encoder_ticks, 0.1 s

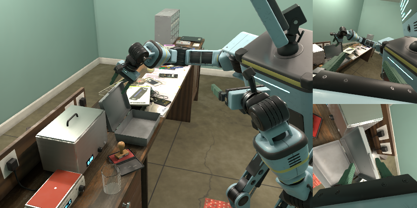R joints 83 68 -43 97 -128 93 -21, 556 -535 250, 39 -34 -85, 52 -68 51, 61. L joints 75 13 -12 110 -66 87 -22, 399 50 455, -32 -94 -9, -95 32 5, 110. Torso joints 422. Camera 995 633 816, -43 -77 -47, -87 48 0
2994,2819,1560,3157,593,3107,1805,61,2906,2201,1914,3304,1301,3037,1796,110,422

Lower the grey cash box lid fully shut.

3001,2835,1554,3130,592,3092,1719,61,2906,2201,1914,3304,1301,3037,1796,110,422
